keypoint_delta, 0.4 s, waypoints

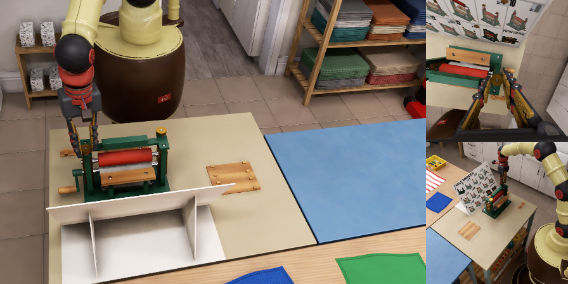R -250 809 827, -1 100 0, -89 0 -46, 28. Base. Camera 1017, 7 68 73, 99 -11 0

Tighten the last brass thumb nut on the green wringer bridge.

R501499500521499486481499513 B500500500
